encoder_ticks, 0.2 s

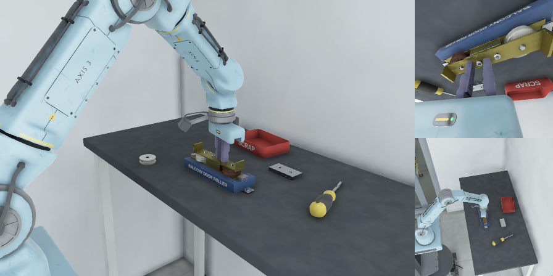R joints -3 34 7 96 -21 58 8, 586 71 64, 0 0 -100, 19 98 0, 17. Torso joints 432. Base. Camera 9 -577 412, 60 73 -33, 77 -63 1
2018,2439,2130,3145,1812,2708,2133,17,432,0,0,2048

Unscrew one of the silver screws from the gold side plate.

1973,2442,2061,3137,1863,2708,2411,17,432,0,0,2048
